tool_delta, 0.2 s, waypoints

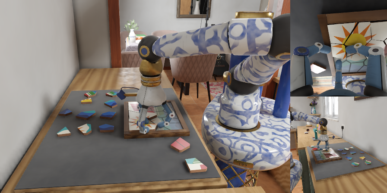R 17 377 674, 1 100 1, 48 -2 87, 42, tips 0 -30 132, 25 14 133, -24 14 132. Base. Camera 407, 0 37 93, 100 0 0

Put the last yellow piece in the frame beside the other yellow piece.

R500500499500500499501t500501500i500500500m500500500 B500500500
